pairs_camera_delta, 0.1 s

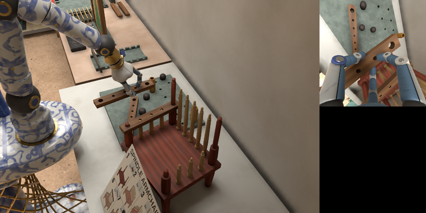R -109 -77 1234, 34 54 77, 83 21 -51, 34, tips 0 -28 146, 16 9 144, -24 14 147. Base. Camera 1064, -1 -73 -68

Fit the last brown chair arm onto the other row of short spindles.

position x=+24 y=+11 z=-57 rotation rx=-0.5 ry=-0.7 rz=-0.7 grip=-15 thumb thumb_x=+0 thumb_y=+9 thumb_z=-3 index index_x=+0 index_y=-1 index_z=+0 middle middle_x=+8 middle_y=-10 middle_z=-4 | base forward=+0 left=+0 turn_left=+0.0
